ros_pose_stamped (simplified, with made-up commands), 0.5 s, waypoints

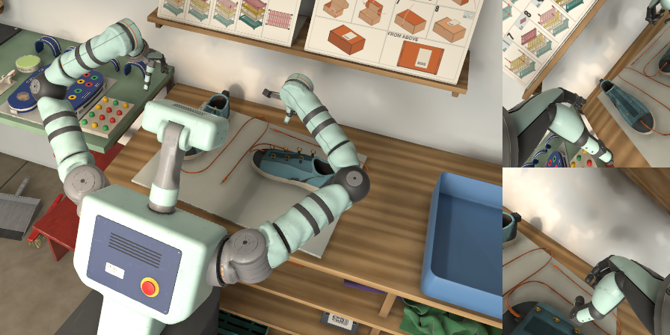R 679 -127 183, 0 17 -99, 100 -4 -1, 17, tips 13 15 91, 15 54 92, 5 36 63. L 512 229 302, 0 0 -100, -100 0 0, 81, tips 13 10 103, 18 -89 104, 3 -90 105. Base. Camera -466 -483 1123, 66 27 -70, 42 -90 5
right_pose: {position: {x: 0.6786, y: -0.1271, z: 0.1828}, orientation: {x: -0.718, y: -0.691, z: -0.057, w: 0.062}}
right_gripper: {position: 0.0173}
right_thumb: {thumb_x: 0.0134, thumb_y: 0.0154, thumb_z: 0.0909}
right_index: {index_x: 0.0146, index_y: 0.0544, index_z: 0.0916}
right_middle: {middle_x: 0.0051, middle_y: 0.0363, middle_z: 0.0627}
left_pose: {position: {x: 0.5121, y: 0.2291, z: 0.3020}, orientation: {x: 0.707, y: -0.707, z: -0.001, w: 0.001}}
left_gripper: {position: 0.0806}
left_thumb: {thumb_x: 0.0128, thumb_y: 0.0103, thumb_z: 0.1033}
left_index: {index_x: 0.0178, index_y: -0.0891, index_z: 0.1043}
left_middle: {middle_x: 0.0034, middle_y: -0.0895, middle_z: 0.1052}
base: {forward: 0.0000, left: 0.0000, turn_left: 0.000}

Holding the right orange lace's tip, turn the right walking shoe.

right_pose: {position: {x: 0.7556, y: -0.0859, z: 0.1060}, orientation: {x: -0.720, y: -0.684, z: -0.082, w: 0.080}}
right_gripper: {position: 0.0084}
right_thumb: {thumb_x: 0.0143, thumb_y: 0.0214, thumb_z: 0.0910}
right_index: {index_x: 0.0149, index_y: 0.0516, index_z: 0.0917}
right_middle: {middle_x: 0.0051, middle_y: 0.0363, middle_z: 0.0617}
base: {forward: -0.0001, left: 0.0000, turn_left: 0.000}
